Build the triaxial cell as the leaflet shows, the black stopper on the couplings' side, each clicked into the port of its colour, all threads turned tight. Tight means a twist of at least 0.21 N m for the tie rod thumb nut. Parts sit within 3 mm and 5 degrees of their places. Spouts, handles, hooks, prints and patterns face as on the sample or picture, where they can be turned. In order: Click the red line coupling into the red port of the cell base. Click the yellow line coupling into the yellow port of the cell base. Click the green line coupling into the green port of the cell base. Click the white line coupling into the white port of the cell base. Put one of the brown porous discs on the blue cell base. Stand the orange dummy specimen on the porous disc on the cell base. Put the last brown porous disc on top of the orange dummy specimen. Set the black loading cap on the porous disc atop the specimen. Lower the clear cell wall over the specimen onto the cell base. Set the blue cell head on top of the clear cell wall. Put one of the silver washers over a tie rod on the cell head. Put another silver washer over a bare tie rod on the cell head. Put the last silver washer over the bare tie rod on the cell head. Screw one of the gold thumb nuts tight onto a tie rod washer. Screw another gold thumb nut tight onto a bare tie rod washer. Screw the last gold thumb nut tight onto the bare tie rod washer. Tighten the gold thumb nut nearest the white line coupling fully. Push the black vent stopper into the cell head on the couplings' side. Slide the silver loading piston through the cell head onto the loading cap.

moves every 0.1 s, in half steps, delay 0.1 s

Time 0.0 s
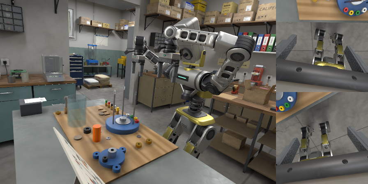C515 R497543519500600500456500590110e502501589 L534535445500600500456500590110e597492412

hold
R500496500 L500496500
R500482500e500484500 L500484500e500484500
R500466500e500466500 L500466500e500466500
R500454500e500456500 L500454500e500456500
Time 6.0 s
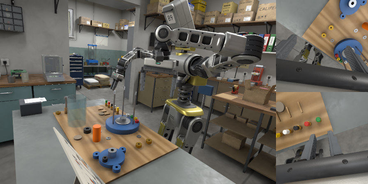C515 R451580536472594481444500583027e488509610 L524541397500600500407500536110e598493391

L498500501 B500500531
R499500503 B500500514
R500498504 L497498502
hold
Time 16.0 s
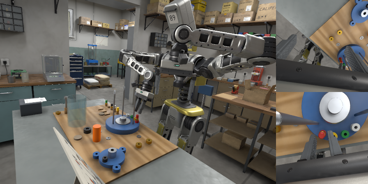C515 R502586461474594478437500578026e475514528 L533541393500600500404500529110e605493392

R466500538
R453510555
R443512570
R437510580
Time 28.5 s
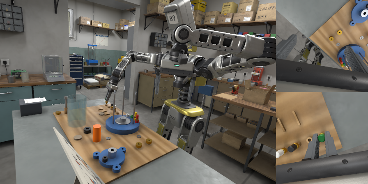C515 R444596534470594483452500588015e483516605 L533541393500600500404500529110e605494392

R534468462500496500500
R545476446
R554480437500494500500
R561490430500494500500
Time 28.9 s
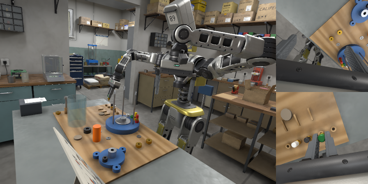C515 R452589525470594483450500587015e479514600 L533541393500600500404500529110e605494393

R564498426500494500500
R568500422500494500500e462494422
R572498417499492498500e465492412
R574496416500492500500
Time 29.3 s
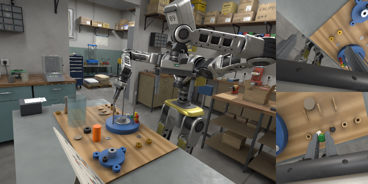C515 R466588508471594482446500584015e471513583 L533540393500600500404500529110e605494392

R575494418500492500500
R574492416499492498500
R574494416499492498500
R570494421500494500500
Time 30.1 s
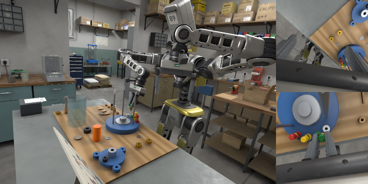C515 R494588476473594479438500579015e469516543 L533541393500600500404500529110e605494393

R506524494
R502516499
R500506500
hold
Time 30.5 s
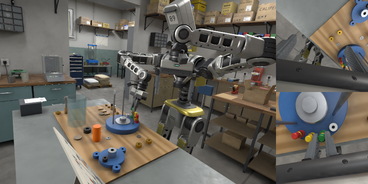C515 R496592475474594479438500578015e470518542 L533541393500600500404500529110e605494393

hold
R498504501501500502500
R498508501
R500514500
R499516498
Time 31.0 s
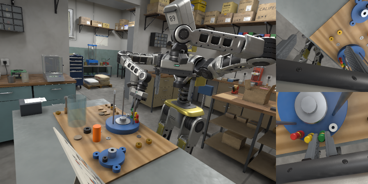C515 R495593475473594479438499578015e470519542 L533541393500600500404500529110e605494393

R500516500
R500518500
R498520501
R498524501
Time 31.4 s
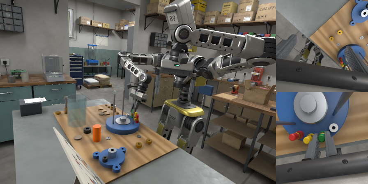C515 R495594475472594479438499578015e470520541 L533540393500600500404500529110e605494393

R498528501
R498532501
R498534501
R498532501
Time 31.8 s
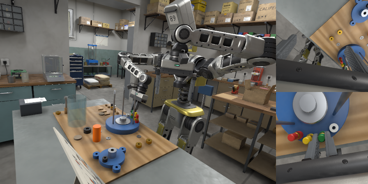C515 R495596475472594478437499578015e470521541 L533541393500600500404500529110e605494392

hold
hold
R498522501
R498512501
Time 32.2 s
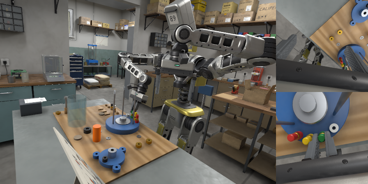C515 R495596475472593478437499578015e470521541 L533541393500600500404500529110e605494392

R498502501
R500496500
R500494500
hold
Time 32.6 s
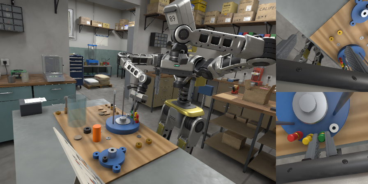C515 R495596475473594479437500578015e470520541 L533541393500600500404500529110e605494392

hold
R500500500
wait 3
R500500500500500500510
R500500500500500500507
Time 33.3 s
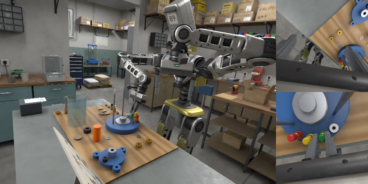C515 R495596475473594479438500578016e470520541 L533541393500600500404500529110e605494393

hold
hold
R501500502
R501490502
R498476501
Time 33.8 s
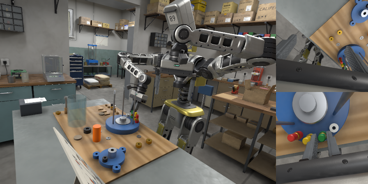C515 R495595475473594479438500578022e470520541 L533541393500600500404500529110e605494393

R498462501
R498454504500500500505
R490464510
R481482520
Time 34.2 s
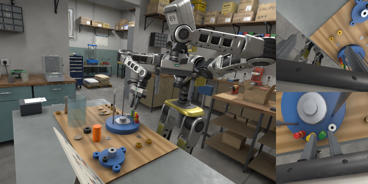C515 R494587476473594479438500578027e469515544 L533541393500600500404500529110e605494393

R470498531
R457508546
R444512560
R434512570
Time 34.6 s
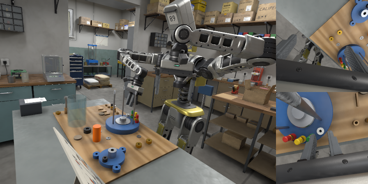C515 R485587485473594479438500578027e468514557 L533541393500600500404500529110e605494393

R432508574
R432506574
R434506570
R438506568
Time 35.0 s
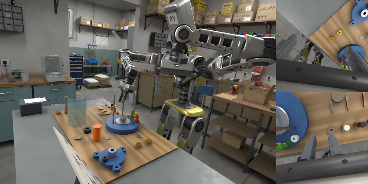C515 R471589501473594479437500578027e470514579 L533541393500600500404500529110e605494393

R450512554
R465522536e513504534
R480528518e505504516
R492524507
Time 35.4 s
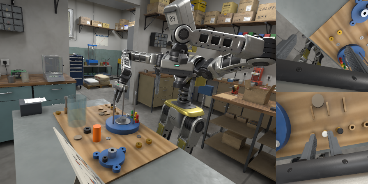C515 R463593509473594479437500578027e473515588 L533541393500600500404500529110e605494393

R499516503
R502508499
hold
hold
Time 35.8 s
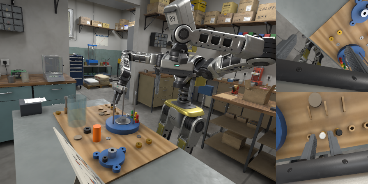C515 R463595510473594479438500578027e473516588 L533541393500600500404500529110e605494393

R500508500 Le502492499
R500518500
R500530500
R501536502
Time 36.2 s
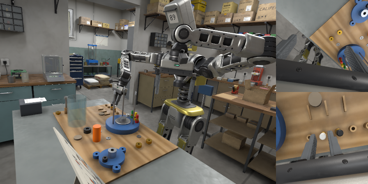C515 R463599510473594479438500578027e472517587 L533541393500600500404500529110e605493392

R500528500498500501500
R500518500
R500510500
hold
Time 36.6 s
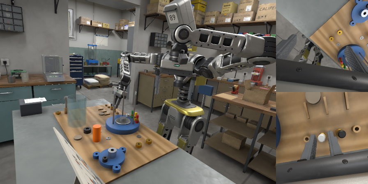C515 R463603510473594478438500578027e472520586 L533541393500600500404500529110e605493392

hold
R500500500500500500474
hold
hold
hold
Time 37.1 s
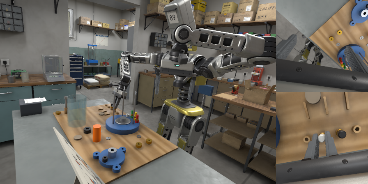C515 R463603510473594478438500578014e472520586 L533541393500600500404500529110e605493392

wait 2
R500488500
R502474499
R506454494500504500500
R511440487500508500500
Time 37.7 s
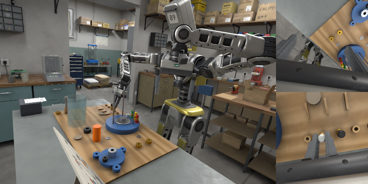C515 R463600510473594479438500578014e472517587 L533541393500600500404500529110e605493392

R524426470500514500500
R536422454500522500500e484460444
R545424442502528499500
R548432440502530499500
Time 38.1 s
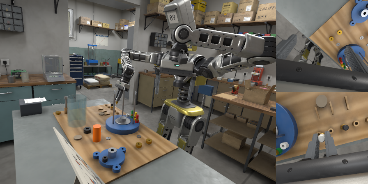C515 R469584502470594482449500586014e469510576 L533540393500600500404500529110e605493392

R546450444500528500500
R543468446500526500500
R543486446499526498500
R543498446497526499500
